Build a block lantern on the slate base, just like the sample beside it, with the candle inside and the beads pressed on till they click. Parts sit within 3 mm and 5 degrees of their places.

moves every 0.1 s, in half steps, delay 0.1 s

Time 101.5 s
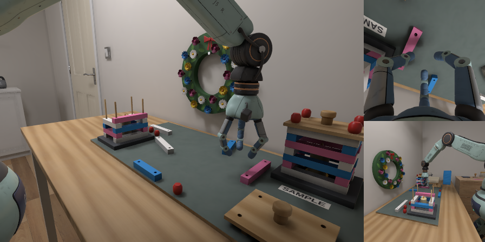C515 R540554369499600500429499571047t500469647i527516646m473516647e470445353

R522508486
hold
R501498502
hold
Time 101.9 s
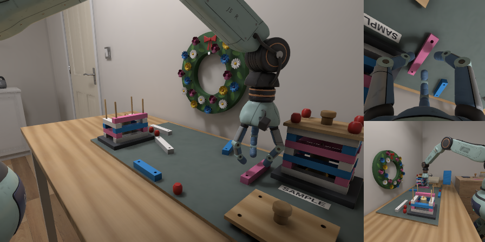C515 R544555366499600500429500571047t500469647i527516646m473516647e471448352

hold
hold
R500528504
R499552510500502500500t500506500i496498500m505497500
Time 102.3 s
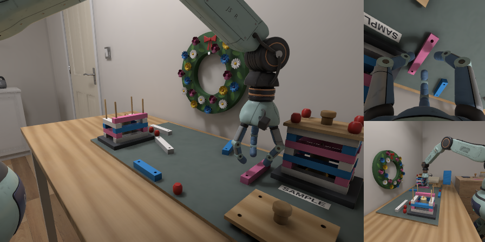C515 R544557367500600500429500571047t500469647i527516646m473516647e472449353

R499550507
R502530503t500506500i496498500m505497500
R498514501t500506500i496498500m505497500
Rt500506500i496498500m505497500
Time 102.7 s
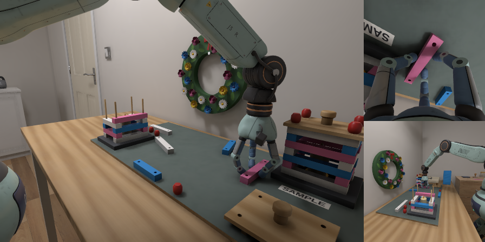C515 R544565368500600500430500571036t500475647i524514646m478513647e474453354

Rt500503500m505497500
Rt500500499i496497500m501500499
Ri496497500
Ri496497500
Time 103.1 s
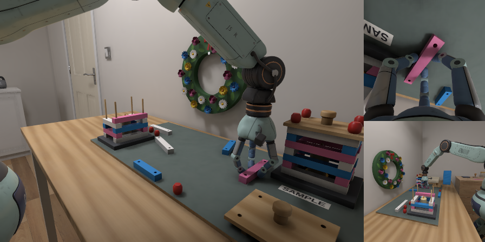C515 R544565368500600500430500571031t500476647i520512647m480512647e474453354

Ri495497500
Ri495496500
Ri498498499m500499500
Rt500505498i494496496m505497498
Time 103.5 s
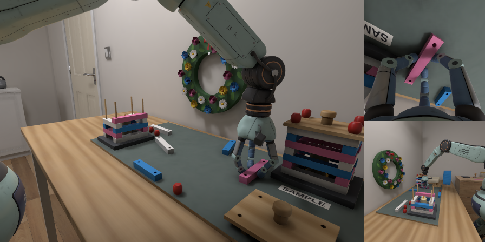C515 R544564368500600500430500571030t500476647i518511648m480512646e474453354

Rt500508497i492494495m508495497
hold
R500484500i496495498m504496498
R500456500i498495499m501496499
